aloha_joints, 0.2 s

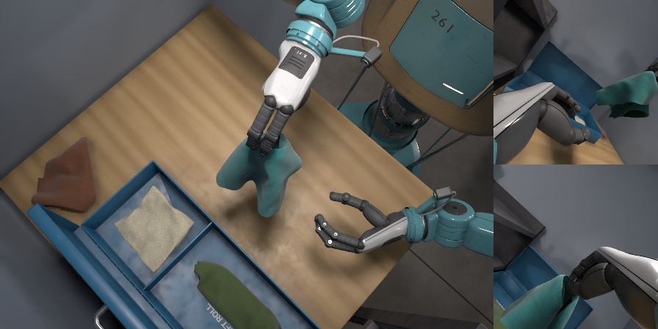R joints 69 40 -60 133 14 -81 64, 515 -100 1220, 62 14 -77, 75 16 64, 1, tips 16 41 124, 21 58 125, 4 56 126. L joints 62 45 -103 107 111 36 35, 471 32 1030, 17 -98 -9, -98 -17 -6, 35, tips 15 -22 124, 21 -72 125, 4 -72 125. Torso joints 389. Base. Camera 682 18 1773, -22 -20 -96, -69 72 1
[1.081, 0.784, -1.795, 1.865, 1.942, 0.635, 0.614, 0.37, 0.015, -0.022, 0.124, 0.021, -0.072, 0.125, 0.004, -0.072, 0.125, 1.209, 0.698, -1.040, 2.318, 0.238, -1.414, 1.123, 0.01, 0.016, 0.041, 0.124, 0.021, 0.058, 0.125, 0.004, 0.056, 0.126, 0.389, 0.000, 0.000, 0.000]

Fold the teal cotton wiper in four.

[1.039, 0.740, -1.773, 1.907, 2.094, 0.782, 0.461, 0.36, 0.015, -0.022, 0.124, 0.021, -0.070, 0.125, 0.004, -0.071, 0.125, 1.211, 0.664, -1.058, 2.314, 0.191, -1.481, 1.141, 0.00, 0.017, 0.058, 0.117, 0.020, 0.048, 0.121, 0.005, 0.049, 0.122, 0.389, 0.000, 0.000, 0.000]
